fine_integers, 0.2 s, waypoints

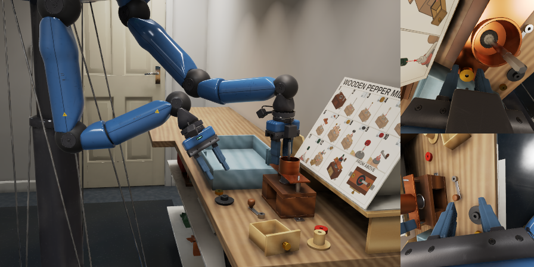R 509 -106 117, 58 -5 -81, -71 -53 -47, 42. L 663 56 126, 1 0 -100, -66 -75 -1, 33. Base. Camera 837 -1233 505, -31 92 -23, 94 33 2
50865,-10566,11651,-24112,13692,-8094,4233,66313,5564,12587,-29386,10984,-128,3334,0,0,0

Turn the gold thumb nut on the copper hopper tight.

50876,-10562,11675,-24110,13692,-8095,4234,66336,5566,12550,-31201,3828,-155,3333,-4,-5,1
